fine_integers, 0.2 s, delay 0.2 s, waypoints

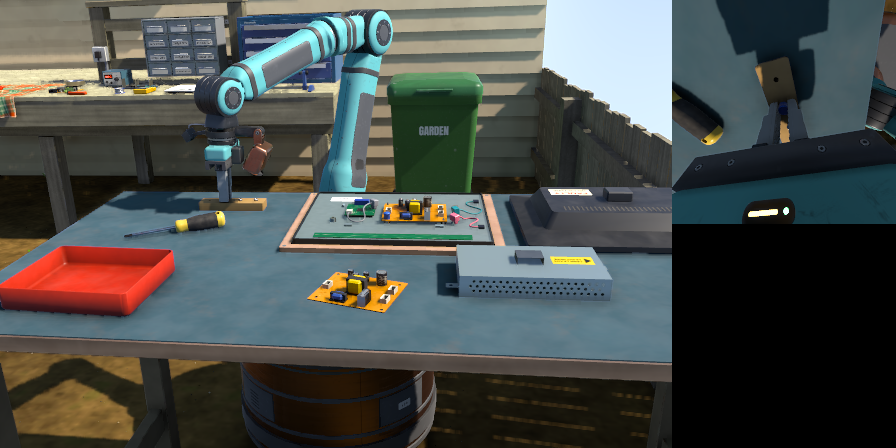R 358 -192 881, 0 -4 -100, -100 2 0, 12. Base. Camera 1706 240 1296, -93 -12 -33, -12 99 -4
35787,-19183,88130,21862,-22196,371,1207,0,0,0

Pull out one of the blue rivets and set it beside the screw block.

35776,-19176,88056,21884,-22210,246,2207,-20,2,0
